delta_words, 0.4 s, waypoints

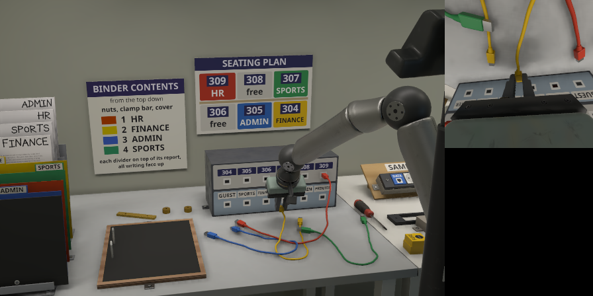R 175 575 1351, -6 86 51, -99 0 -12, 14. Camera 625, 0 27 96, 100 1 0

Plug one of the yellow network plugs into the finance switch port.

R left 33 away 22 ccw 2 close 14
